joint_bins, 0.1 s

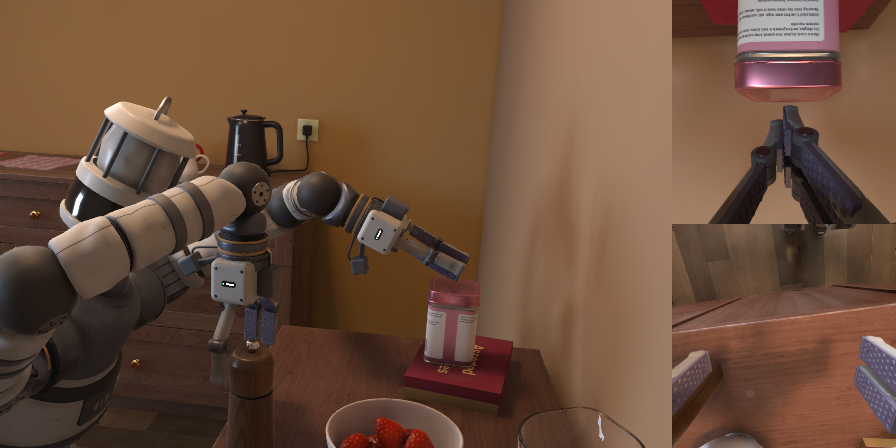R joints 170 30 81 92 -49 -103 64, 388 -121 924, 0 0 -100, 0 100 0, 120. L joints 157 25 88 88 58 78 -110, 635 102 1025, 92 6 -39, -6 100 0, 0. Torso joints 263. Camera 715 -881 1317, -25 94 -24, 96 27 4

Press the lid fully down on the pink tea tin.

128 128 128 128 128 128 128 255 129 127 137 127 129 136 123 85 128
